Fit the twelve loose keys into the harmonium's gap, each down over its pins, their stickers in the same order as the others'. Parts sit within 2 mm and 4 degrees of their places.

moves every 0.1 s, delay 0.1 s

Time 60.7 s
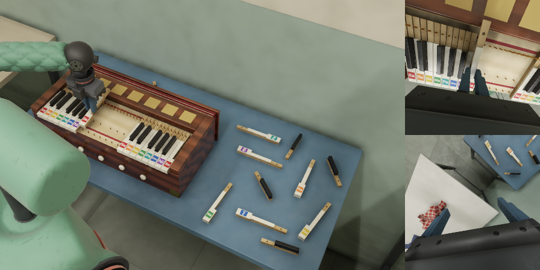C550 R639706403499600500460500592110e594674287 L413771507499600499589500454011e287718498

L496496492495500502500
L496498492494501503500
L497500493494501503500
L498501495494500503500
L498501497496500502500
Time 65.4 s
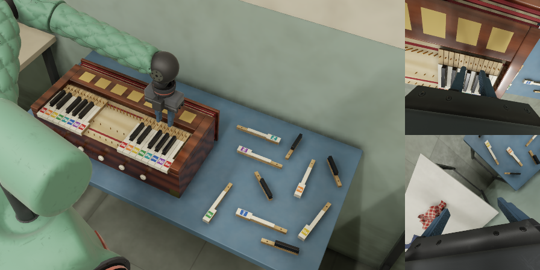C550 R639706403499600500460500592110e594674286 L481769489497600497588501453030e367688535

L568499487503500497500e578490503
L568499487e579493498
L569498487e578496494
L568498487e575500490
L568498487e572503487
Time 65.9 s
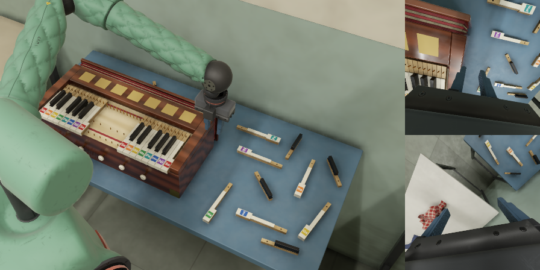C550 R639706403499600500460500592110e594674286 L518769482499600499588501453030e407683533

L569498487e571505484
L566498488e567507481
L567499487e568509477
L567501488e566512474
L567507488e566518471
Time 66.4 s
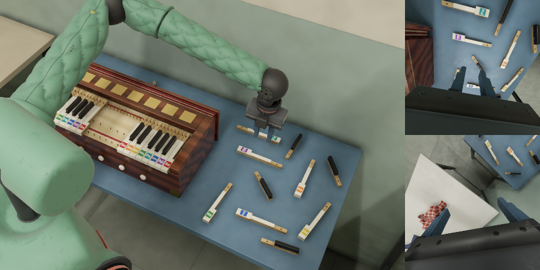C550 R639706403499600500460500592110e594674286 L556770474499600499588501453030e442685522

L565517488e564523468
L562529489e562530466
L550537492e553536469
L535543495e540537475
L518545498e527537483
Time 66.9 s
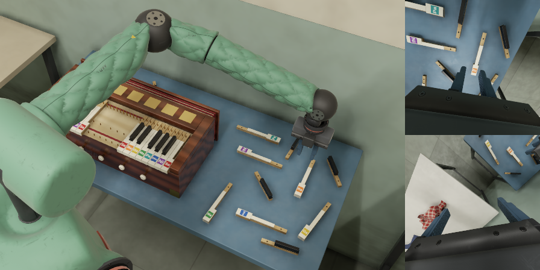C550 R639706403499600500460500592110e594674286 L586787468499600499588501453030e469698507

L506542501e517532489
L500534503
L499523501
L499513500
L499504501
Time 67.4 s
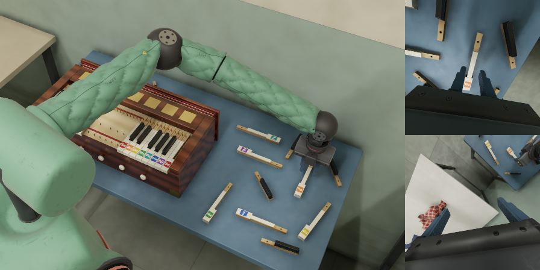C550 R639706403499600500460500592110e594674286 L588803468500600499588500453030e473708505

L498500501
hold
hold
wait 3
L498498501
hold
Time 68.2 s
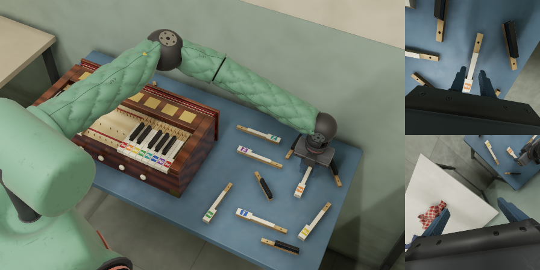C550 R639706403499600500460500592110e594674286 L588804468500600500588500453030e472708505

hold
hold
L499505502
L499512504
L499513503
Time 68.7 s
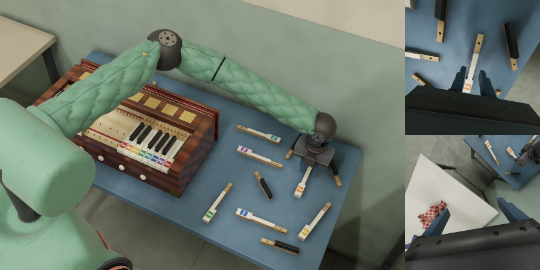C550 R639706403499600500460500592110e594674286 L588806469500600500588500453030e472710505

L499509501
L499506500
L499503500501500500470
hold
L499498499500500499500
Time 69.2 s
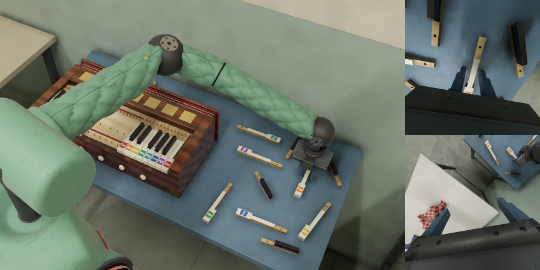C550 R639706403499600500460500592110e594674286 L588810470499600500588501453026e473712504

hold
L498498500
L498494500e506502495
L499487500e506498496
Re502502507 L498472500e503491497
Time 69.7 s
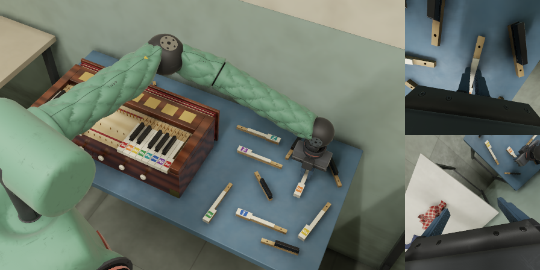C550 R639706403499600500460500592110e594674286 L588809470500600500588500453012e473710505

L494459501e498483501
L482450504e488478509
L468449506e477476516
L452449510e464473523
L440450513e453472527
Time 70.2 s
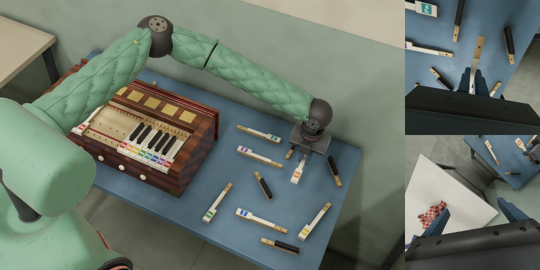C550 R639706403499600500460500592110e594674286 L579787471501600500588499453012e459694514

L431454515e446475528
L429463514e443481526
L429479514e444491523
L429491514e443497521
L427498515e440500519
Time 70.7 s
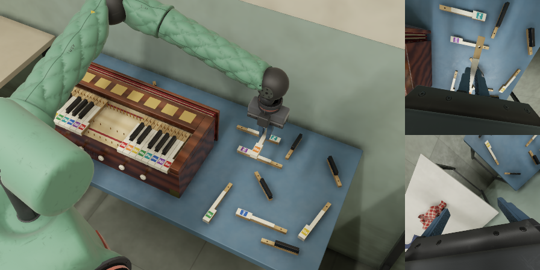C550 R639706403499600500460500592110e594674286 L542768479501600501588499453012e425683528

L429499515e440503516
L428499515e436506514
L426500515e435507510
L429500514e433508507
L427499515e429511503
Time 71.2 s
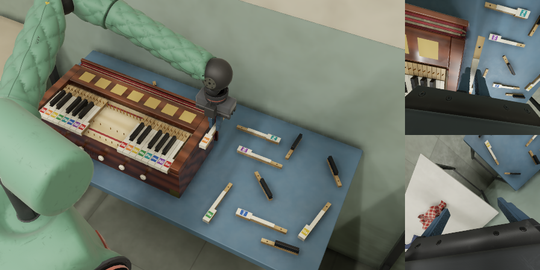C550 R639706403499600500460500592110e594674286 L505768487501600500588499453012e387684535

L427500515e427514499
L428500515e427515494
L429500514e427517489
L429500514e424521484
L429499515500500501500e424523478
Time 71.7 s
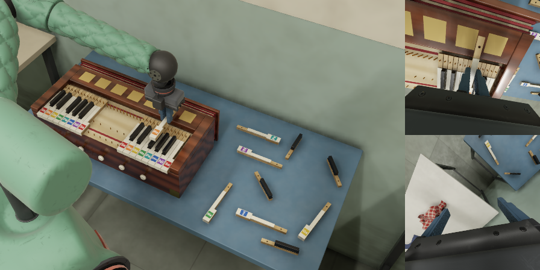C550 R639706403499600500460500592110e594674286 L467768494501600500588499453012e343692530

L430500515e424527473
L432500514
L434500513
L441500511
L451499510
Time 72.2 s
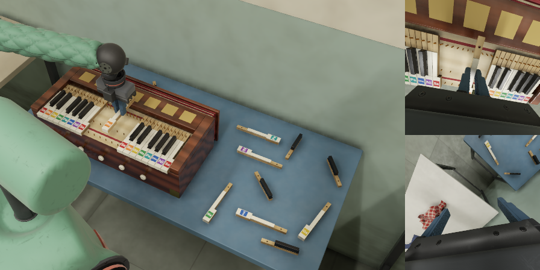C550 R639706403499600500460500592110e594674286 L432768502501600500588499453012e303709511

L466499507
L482500503
L493504501
L498508500
L500510499
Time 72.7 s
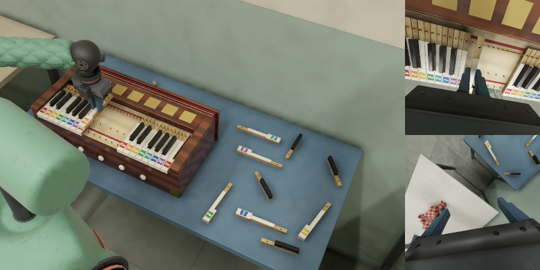C550 R639706403499600500460500592110e595674287 L419770505500600500588500453012e293714503

L500508499
L499505499
hold
hold
hold
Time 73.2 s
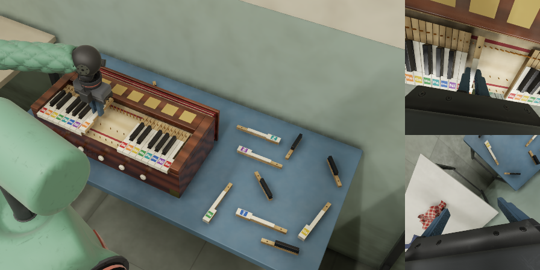C550 R639706403499600500460500592110e594674286 L419773505500600500588500453012e293714503

hold
hold
L501498499
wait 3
L500499499
L500500499
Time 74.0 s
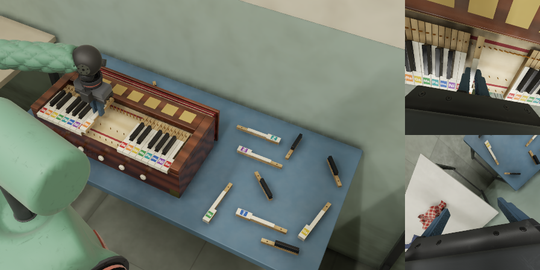C550 R639706403499600500460500592110e594674286 L420773505500600500588500453012e293714504

L500502499
L499503499
L499503499
L500503499
L500504499
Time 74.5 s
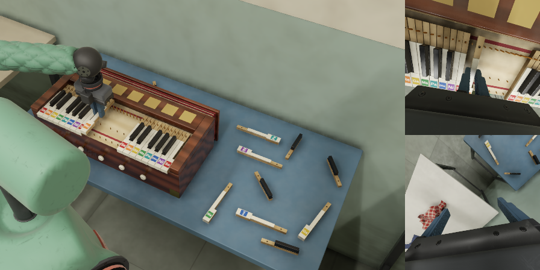C550 R639706403499600500460500592110e594674286 L420775505500600500588500453012e293714504

L499504499
L498504499
L499503499
L499503499
L500504499
